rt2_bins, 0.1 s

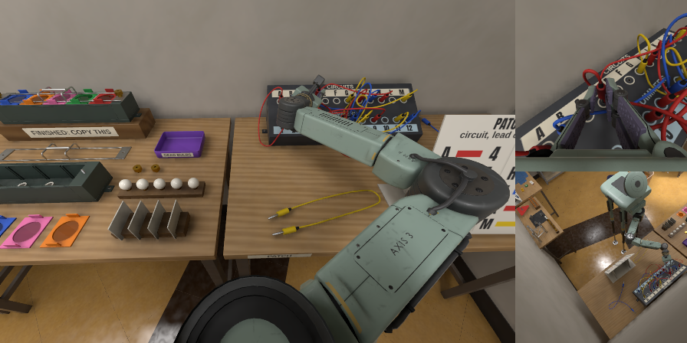R 911 -234 988, 83 -52 -18, -55 -75 -37, 15. Base. Head -2 47. Camera 236 -3 1312, 68 -2 -73, -3 -100 0

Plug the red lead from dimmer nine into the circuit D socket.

0 126 126 127 128 128 128 254 128 128 128 128 128
